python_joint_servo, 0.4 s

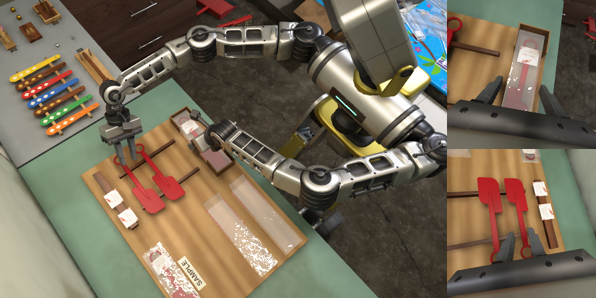R joints 85 41 -92 41 -55 70 -106, 622 -319 77, 24 52 -82, 95 5 31, 28. L joints 90 -16 -107 67 -79 45 -8, 393 -257 45, 2 -50 -87, -100 -3 0, 76. Torso joints 352. Base. Camera 713 214 1065, -31 -35 -88, -80 60 4
right.servo_j([1.477, 0.721, -1.613, 0.713, -0.954, 1.229, -1.856])
right.gripper.move(0.028)
left.servo_j([1.568, -0.284, -1.859, 1.161, -1.384, 0.785, -0.146])
left.gripper.move(0.076)
torso.move(0.352)
base.move(0.000, 0.000, 0.000)

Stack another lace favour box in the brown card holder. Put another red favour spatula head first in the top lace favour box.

left.servo_j([1.681, -0.072, -1.868, 1.454, -1.387, 0.759, -0.071])
